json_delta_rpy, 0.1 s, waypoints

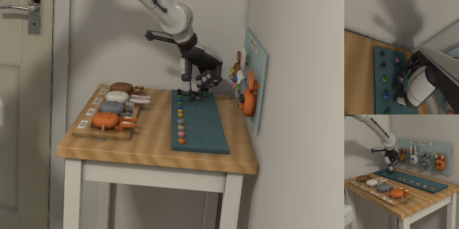R 799 30 9, 7 -12 -99, 85 52 0, 14, tips 24 41 154, 24 92 156, 9 61 106, -14 57 93, -30 56 84. Base. Camera 6 -1567 460, 39 88 -28, 92 -38 8

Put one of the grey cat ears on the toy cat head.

{"arm": {"position": {"x": 0.1, "y": -0.3, "z": -8.1}, "rotation": {"roll": -0.1, "pitch": 0.1, "yaw": -0.1}, "grip": 0.10, "thumb": {"thumb_x": 0.6, "thumb_y": 1.0, "thumb_z": -0.3}, "index": {"index_x": -0.2, "index_y": 0.0, "index_z": -0.1}, "middle": {"middle_x": -0.1, "middle_y": 0.0, "middle_z": 0.1}, "ring": {"ring_x": -0.1, "ring_y": 0.3, "ring_z": -0.7}, "little": {"little_x": -0.3, "little_y": 0.2, "little_z": -0.6}}, "base": {"forward": 0.5, "left": -0.5, "turn_left": 0.0}}
